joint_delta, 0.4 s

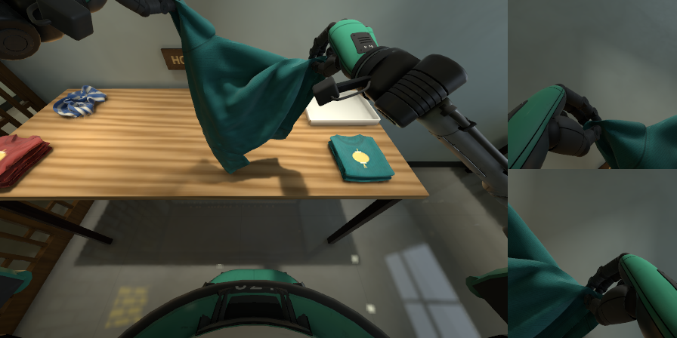R joints 42 54 -31 138 11 -60 55, 521 -135 1164, 74 16 -66, 64 14 76, 0, tips 16 46 121, 21 61 126, 4 60 126, -13 53 121, -28 55 110. L joints 48 65 -21 131 46 -36 38, 518 146 1261, 72 -41 -56, -48 28 -83, 0, tips 17 -46 121, 23 -60 125, 5 -56 124, -13 -53 122, -27 -55 109. Torso joints 277. Base. Head 0 48. Camera 117 0 1323, 60 0 -80, 0 -100 0

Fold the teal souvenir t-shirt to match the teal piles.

R458484475492437479519500t502521489i499481493m501490495r500501500l500500500 L474450477538342379587500t502480489i498517493m500506497r500500500l500500500 B500500500
